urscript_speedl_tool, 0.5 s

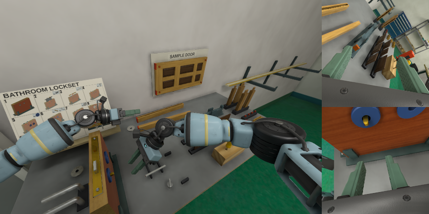R -110 454 244, -63 70 -34, -48 -1 88, 36. L -134 356 464, 82 24 51, 54 -62 -58, 78. Base. Head 2 35. Camera 1429, 0 57 82, 100 0 0

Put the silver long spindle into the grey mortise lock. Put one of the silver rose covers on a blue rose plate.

speedl(in_tool([-0.182, 0.002, -0.027, 0.00, 0.00, 0.00]), a=5) # right
rq_move(173) # right
speedl(in_tool([-0.132, -0.123, 0.118, 0.73, -1.01, -0.09]), a=5) # left
rq_move(75) # left
set_base([0.000, 0.000, 0.000])
set_head([0.00, 0.00])
